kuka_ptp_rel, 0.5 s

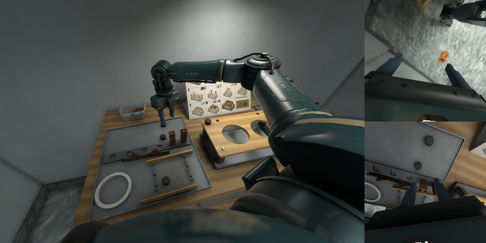R joints 93 44 -98 87 -88 85 32, 517 -246 148, -1 -1 -100, 19 -98 1, 44. L joints 113 104 -83 132 106 -114 132, 242 410 278, 1 0 -100, -98 -18 -1, 110. Torso joints 400. Base. Head -34 42. Camera 99 -46 535, 62 -41 -67, -56 -83 0

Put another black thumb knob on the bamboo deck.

R: PTP_REL {A1 -4.60, A2 -5.54, A3 -3.29, A4 -5.46, A5 -1.89, A6 -6.68, A7 0.94}
L: PTP_REL {A1 0.06, A2 -0.01, A3 0.10, A4 -0.03, A5 0.09, A6 -0.11, A7 0.01}
